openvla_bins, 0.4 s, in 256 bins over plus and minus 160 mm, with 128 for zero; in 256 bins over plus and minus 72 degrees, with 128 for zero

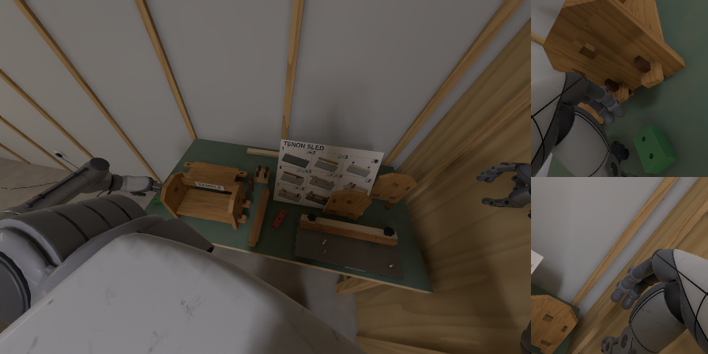R 578 32 460, 13 27 95, 28 -93 23, 43, tips 14 21 134, 26 81 135, 7 81 135, -11 43 71. L -517 75 818, -4 36 93, -97 22 -12, 73, tips 11 -6 134, 25 -95 136, 7 -95 135, -11 -43 72. Base. Head 33 51. Camera 1582, 0 -62 -78

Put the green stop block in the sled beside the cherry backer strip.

128 128 128 128 128 128 106 128 128 128 128 128 128 128 128 128 128 128 128 128 146 151 128 128 128 152 128 125 128 128 130 128 128 131 128 128 128 128 128 128 128 128 128
